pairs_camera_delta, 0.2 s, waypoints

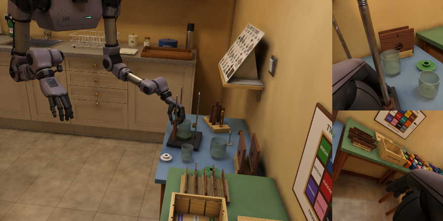R -412 7 1106, -6 93 35, 77 27 -58, 96, tips 15 -12 123, 26 105 124, 5 106 125, -16 106 122, -40 102 103. L 50 62 1482, -7 100 -5, -99 -7 8, 13, tips 15 -32 124, 21 -58 125, 5 -61 125, -12 -42 56, -28 -39 51. Base. Camera 792, 5 -91 -40

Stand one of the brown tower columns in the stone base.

R: position x=+0 y=+0 z=+0 thumb thumb_x=+0 thumb_y=+0 thumb_z=+0 index index_x=+0 index_y=+0 index_z=+0 middle middle_x=+0 middle_y=+0 middle_z=+0 ring ring_x=+0 ring_y=+0 ring_z=+0 little little_x=+0 little_y=+0 little_z=+0 | L: position x=+0 y=+7 z=+3 rotation rx=+0.0 ry=-0.1 rz=-0.1 grip=-13 thumb thumb_x=+1 thumb_y=-14 thumb_z=-4 index index_x=-1 index_y=+6 index_z=-2 middle middle_x=+0 middle_y=+6 middle_z=-2 ring ring_x=+0 ring_y=+0 ring_z=+1 little little_x=+0 little_y=+0 little_z=+0 | base forward=+0 left=+0 turn_left=+0.0
